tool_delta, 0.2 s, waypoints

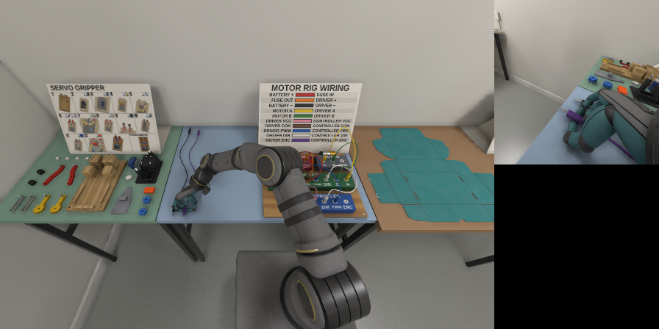R -229 703 322, 1 86 -52, -100 0 -2, 7, tips 16 27 90, 15 56 91, 5 37 62. Base. Head 0 52. Camera 701, 0 79 62, 100 0 0

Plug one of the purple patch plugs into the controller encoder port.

R499501502500500500498t499503500i500500500m500500500
